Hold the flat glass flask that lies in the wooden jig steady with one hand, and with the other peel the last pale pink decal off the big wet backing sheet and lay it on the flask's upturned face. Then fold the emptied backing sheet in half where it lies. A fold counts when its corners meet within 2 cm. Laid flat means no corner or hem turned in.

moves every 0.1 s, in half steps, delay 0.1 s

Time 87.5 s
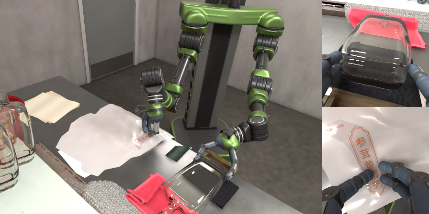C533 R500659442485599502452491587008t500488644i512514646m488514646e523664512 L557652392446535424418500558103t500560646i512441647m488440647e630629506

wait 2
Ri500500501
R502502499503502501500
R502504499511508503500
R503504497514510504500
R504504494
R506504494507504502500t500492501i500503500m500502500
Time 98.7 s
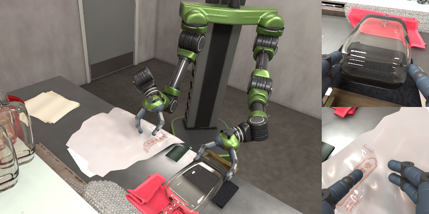C533 R499654437484569430402496519037t500473646i512527647m488527647e521677530 L557652392446535424418500558103t500560646i512441647m488440647e630629506

Ri500499500m500498500
R503498501t500506499i500496500m500495499
Rt500501500i500499500m500499500
Rt500503499i500497499m500497499
R505496503502508499500t500500501i500499500m500500501
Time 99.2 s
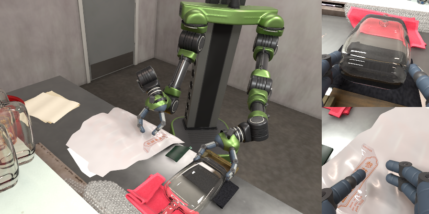C533 R500654437480571432403496524031t500476645i512524646m488524646e523677529 L557652392446535424418500558103t500560646i512441647m488440647e630629506

R513494502508522499500t500503500i500497500m500497500
R521492501513534500500t500506498i500495499m500495499
R525492500515540501500t500501500i500500501m500499500
R525492500516542499500t500498501i500500501
R523494499518540496500
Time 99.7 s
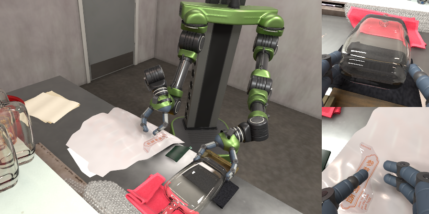C533 R502653437469575442409494541024t500480644i512521646m488520646e526677527 L557652392446535424418500558103t500560646i512441647m488440647e630629506

R521496499518538492500
R516498499520534483500
R513500500522530476500
R508498499522528472500
R508500499522528472500
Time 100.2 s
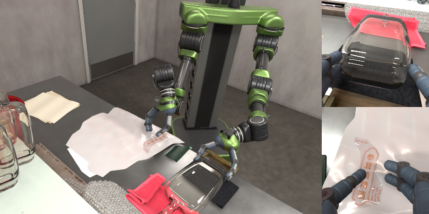C533 R505653437465585461421495561027t500477646i512522647m488522646e529673520 L557652392446535424418500558103t500560646i512441647m488440647e630629506

R510500499522528472500
R510502499522528472500
R508502499522528470500
R508502499522528470500
R507502502522528470500
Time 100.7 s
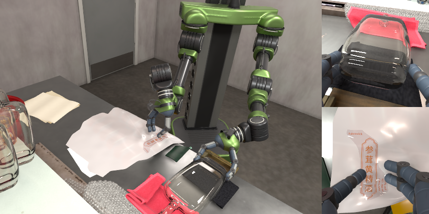C533 R507654437478596481434499575027t500477646i512522647m488522646e527667514 L557652392446535424418500558103t500560646i512441647m488440647e630629506

R509502501520528472500
R507502502520528472500
R506502500518522477500
hold
hold
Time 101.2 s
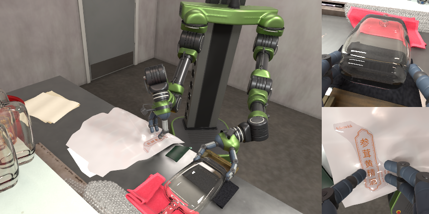C533 R509655437495600498449499586027t500477646i512522647m488522646e525661510 L557652392446535424418500558103t500560646i512441647m488440647e630629506

hold
hold
R503508503
R506518504
R506524504
R504522505
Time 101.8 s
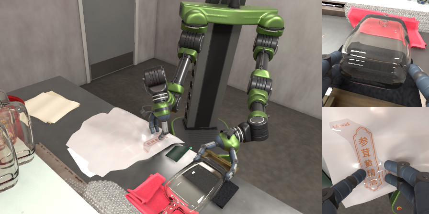C533 R509657437496600499450499586027t500477646i512522647m488522646e524661510 L557652392446535424418500558103t500560646i512441647m488440647e630629506

R501518504
R499514503
R496508501
R492508502
R486508502500498500500
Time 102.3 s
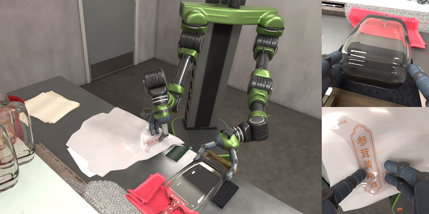C533 R509659437496600499450499586027t500477645i512522647m488521646e525663511 L557652392446535424418500558103t500560646i512441647m488440647e630629506

R482508504500496500500
R478508505502494499500
R478508505503492501500m500501501
R477508506503492501500m500502501
R476508504503492501500
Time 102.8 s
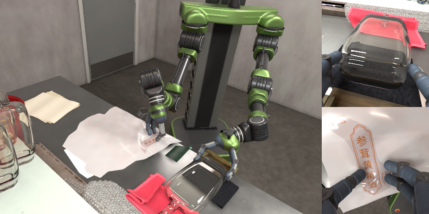C533 R506659438497600498446500584027t500477645i512522647m488521646e523663511 L557652392446535424418500558103t500560646i512441647m488440647e630629506

R476508504503492501500
R478508503
R484508503501494502500m500502501
hold
R495508504
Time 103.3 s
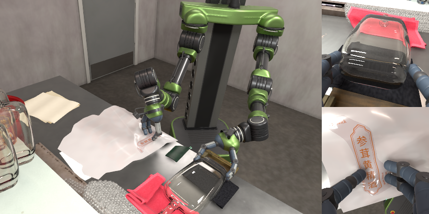C533 R502659438496600498442499582027t500477645i512522647m488521646e520661511 L557652392446535424418500558103t500560646i512441647m488440647e630629506

Rm500503501
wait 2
Rt500505500i500494500m500496501
hold
Ri500494500m500496500
Rt500505500i500494500m500495500
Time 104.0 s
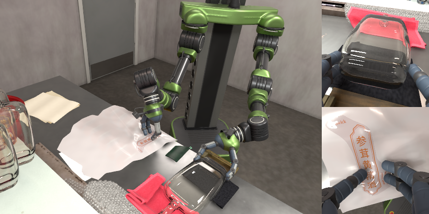C533 R502659438496600498442499581022t500479646i512517647m488520647e520661511 L557652392446535424418500558103t500560646i512441647m488440647e630629506

Rt500505500i500494500m500495500
Rt500505500i500494500m500499500
Rt500501500i500494500
Ri500493499
Rt500502499i500497499m500499500
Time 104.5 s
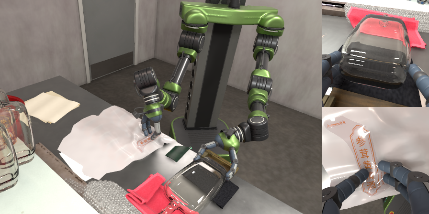C533 R502659438496600498442499581017t500481646i512512648m488519647e520661511 L557652392446535424418500558103t500560646i512441647m488440647e630629506

Rt500506498i500495498m500497499
Rt500509497i500493497m500495498
Rt500510497i500492497m500494498
hold
hold
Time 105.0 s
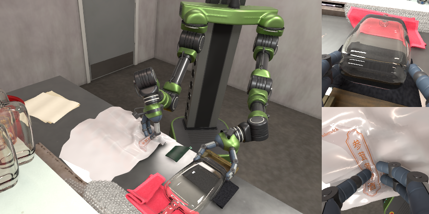C533 R501660438496600498442499582008t500486644i512509646m488514645e520661511 L557652392446535424418500558103t500560646i512441647m488440647e630629506

hold
hold
hold
hold
hold
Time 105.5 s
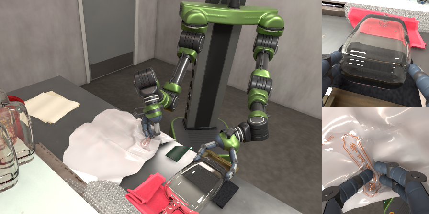C533 R501660438496600498442499582004t500488644i512507645m488513645e520661511 L557652392446535424418500558103t500560646i512441647m488440647e630629506

Rm500499500
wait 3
Ri500497499
Rt500503499m500499500
hold
R501502502
R501498502
R501494502
R501490502i500497499m500499500
R501486502t500502499m500499500
R501484502t500502500m500499500
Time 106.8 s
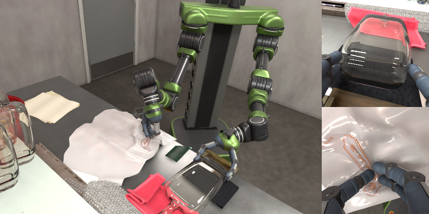C533 R501659438496600499442499581000t500490643i512504645m488512645e520661511 L557652392446535424418500558103t500560646i512441647m488440647e630629506

R501484502m500499500
R503484501i500499500m500499500
R503484501t500501500i500498500m500499500
R503484501t500499502i500500502m500499502
R501488502i500499502
